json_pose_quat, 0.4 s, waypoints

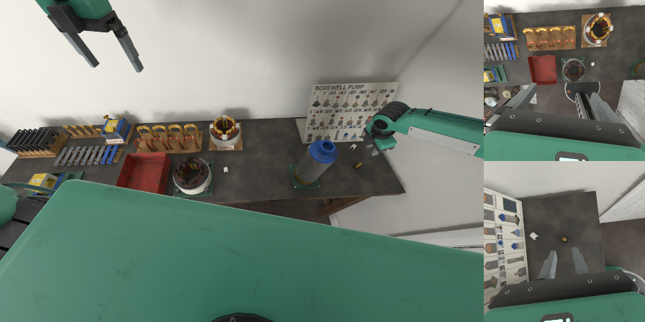R 600 -464 177, 10 -37 -92, -96 -28 2, 32. L 460 385 525, 0 0 -100, 0 -100 0, 110. Base. Camera 121 12 742, 49 9 -86, 18 -98 0
{"right": {"position": [0.600, -0.464, 0.177], "rotation": [0.124, 0.786, -0.586, 0.153], "gripper": 0.032}, "left": {"position": [0.460, 0.385, 0.525], "rotation": [0.001, 1.000, 0.000, -0.001], "gripper": 0.110}, "base": [0.000, 0.000, 0.000]}

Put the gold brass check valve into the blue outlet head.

{"right": {"position": [0.610, -0.493, 0.121], "rotation": [0.086, 0.916, -0.317, 0.230]}, "left": {"position": [0.460, 0.384, 0.525]}}
